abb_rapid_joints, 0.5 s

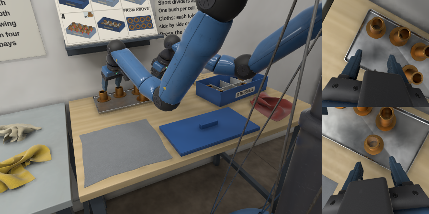R joints -42 39 71 -1 -81 1, 589 234 113, 38 32 -87, 65 -76 0, 62. L joints 23 26 95 1 -91 -2, 629 441 115, 47 17 -87, 35 -94 0, 60. Torso joints 677. Base. Camera -380 523 500, 84 -28 -47, -34 -94 -5
T_ROB_R: MoveAbsJ [-41.7,39.3,70.8,-0.9,-80.6,1.2], vmax, fine, tool0;
T_ROB_R: g_MoveTo 61.7;
T_ROB_L: MoveAbsJ [22.8,25.6,94.8,1.3,-90.7,-2.0], vmax, fine, tool0;
T_ROB_L: g_MoveTo 60.4;
Set_torso [676.6];
Set_base [0.0,0.0,0.0];

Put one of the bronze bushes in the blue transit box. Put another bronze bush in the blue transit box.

T_ROB_R: MoveAbsJ [-42.0,44.8,56.5,-0.9,-71.7,1.4], vmax, fine, tool0;
T_ROB_L: MoveAbsJ [23.3,28.9,85.0,1.5,-83.9,-2.5], vmax, fine, tool0;
Set_base [0.0,-0.1,0.0];
